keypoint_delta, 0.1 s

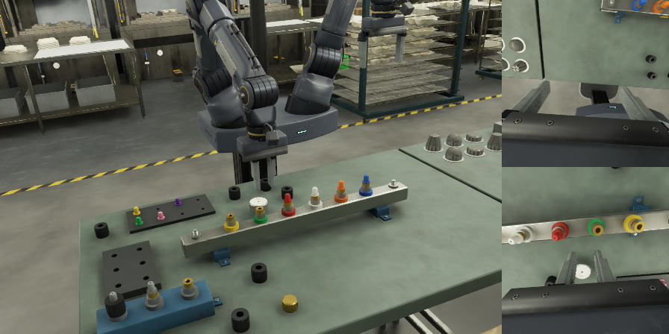R 2 466 934, 0 100 -1, -94 -1 -34, 27. L 355 251 1233, 0 100 0, -94 0 -35, 110. Base. Camera 1437, -3 41 91, 100 7 0

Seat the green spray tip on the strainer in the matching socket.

R443503511501500501501500501 L500500500499500500499500500 B500500500
